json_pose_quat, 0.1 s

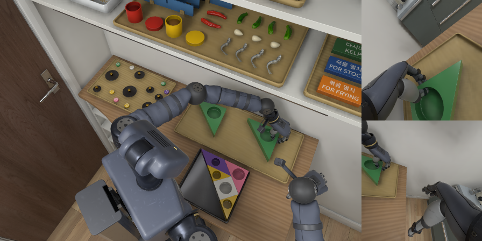R 492 -260 1077, 0 0 -100, 100 0 0, 96, tips 15 -12 123, 21 106 124, 4 106 125, -13 107 122, -28 104 102. L 675 -22 853, 0 0 -100, -51 86 1, 7, tips 16 -33 124, 25 -55 125, 9 -56 125, -10 -40 59, -21 -40 53. Base. Camera 1 -294 2043, 26 44 -86, 84 -55 -3
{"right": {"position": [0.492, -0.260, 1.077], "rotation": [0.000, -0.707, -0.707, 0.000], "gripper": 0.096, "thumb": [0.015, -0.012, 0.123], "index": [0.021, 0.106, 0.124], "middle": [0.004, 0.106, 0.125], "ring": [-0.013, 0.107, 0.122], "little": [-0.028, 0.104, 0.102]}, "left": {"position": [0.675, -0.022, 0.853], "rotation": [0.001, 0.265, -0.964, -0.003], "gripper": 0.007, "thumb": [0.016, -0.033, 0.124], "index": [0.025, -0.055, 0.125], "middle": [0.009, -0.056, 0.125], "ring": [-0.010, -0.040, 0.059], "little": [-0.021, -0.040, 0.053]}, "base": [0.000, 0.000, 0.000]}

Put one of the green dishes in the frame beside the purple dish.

{"right": {"position": [0.491, -0.260, 1.077]}, "left": {"position": [0.676, -0.022, 0.879], "gripper": 0.000, "thumb": [0.019, -0.064, 0.110], "index": [0.021, -0.040, 0.119], "middle": [0.005, -0.042, 0.117], "ring": [-0.010, -0.041, 0.057], "little": [-0.021, -0.040, 0.052]}}
